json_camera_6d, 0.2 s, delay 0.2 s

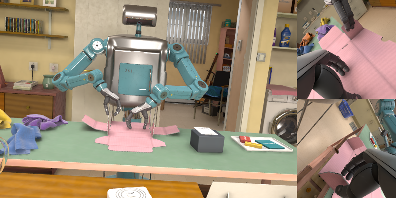R -203 78 1713, -6 100 -6, 100 7 7, 24, tips 15 27 124, 21 66 125, 4 66 125. L -59 145 1639, -8 98 18, 99 6 10, 59, tips 15 -10 124, 21 -84 125, 4 -84 125. Base. Camera 460, 8 -98 -18
{"right": {"position": [-0.203, 0.078, 1.713], "rotation": [-0.073, 0.056, 0.996, 0.995, 0.066, 0.069], "gripper": 0.024, "thumb": [0.015, 0.027, 0.124], "index": [0.021, 0.066, 0.125], "middle": [0.004, 0.066, 0.125]}, "left": {"position": [-0.059, 0.145, 1.639], "rotation": [-0.090, -0.186, 0.978, 0.993, 0.063, 0.104], "gripper": 0.059, "thumb": [0.015, -0.010, 0.124], "index": [0.021, -0.084, 0.125], "middle": [0.004, -0.084, 0.125]}, "base": [0.000, 0.000, 0.000]}

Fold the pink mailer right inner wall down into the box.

{"right": {"position": [-0.203, 0.078, 1.712], "rotation": [-0.073, 0.055, 0.996, 0.995, 0.066, 0.069], "gripper": 0.012, "thumb": [0.015, 0.034, 0.124], "index": [0.021, 0.059, 0.126], "middle": [0.004, 0.059, 0.125]}, "left": {"position": [-0.058, 0.152, 1.642], "rotation": [-0.092, -0.190, 0.978, 0.994, 0.044, 0.102], "gripper": 0.063, "thumb": [0.015, -0.009, 0.124], "index": [0.020, -0.086, 0.126], "middle": [0.004, -0.087, 0.126]}, "base": [0.000, 0.000, 0.000]}
